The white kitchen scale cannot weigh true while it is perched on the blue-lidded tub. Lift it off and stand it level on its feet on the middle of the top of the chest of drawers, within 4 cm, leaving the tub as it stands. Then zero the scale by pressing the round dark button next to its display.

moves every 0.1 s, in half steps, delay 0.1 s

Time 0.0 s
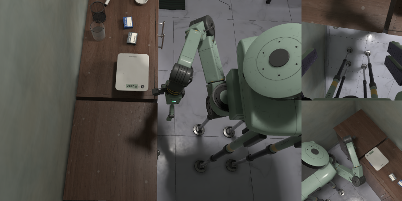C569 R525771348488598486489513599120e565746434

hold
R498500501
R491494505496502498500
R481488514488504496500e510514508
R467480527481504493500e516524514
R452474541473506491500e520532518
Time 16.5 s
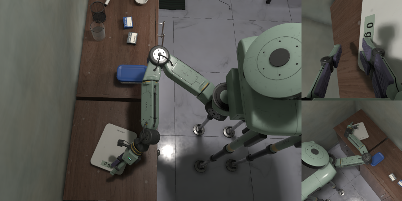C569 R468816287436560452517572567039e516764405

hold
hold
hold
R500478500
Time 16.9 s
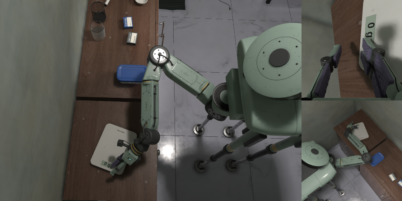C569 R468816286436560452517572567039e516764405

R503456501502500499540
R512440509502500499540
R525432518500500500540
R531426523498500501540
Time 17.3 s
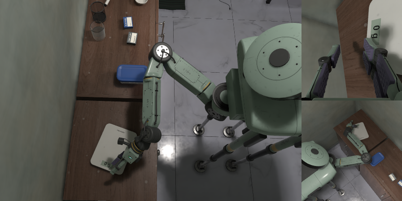C569 R469807288436561452518571568048e518758405

R532426525500500500540e532482530
R527434521500500500540e526494526
R521448515500500500540e520490518
R511474507500500500540
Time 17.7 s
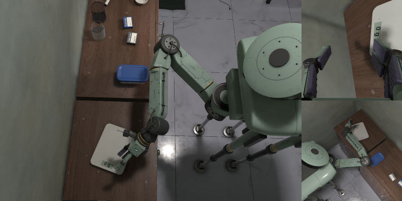C569 R476792293436560452517572567082e525752411

R504492502500500500533
hold
hold
hold
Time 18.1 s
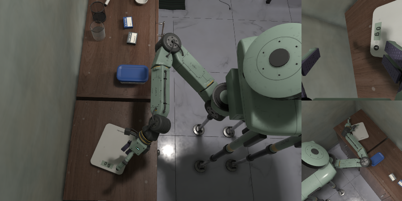C569 R477790293436560452517572568117e526751412

hold
hold
hold
hold
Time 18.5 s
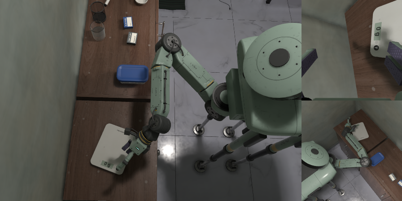C569 R477790293436560452517572568120e526751412

hold
hold
hold
hold
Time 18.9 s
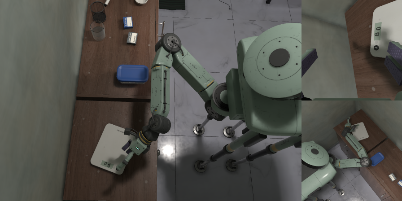C569 R477790293436560452517572567120e526751412

done
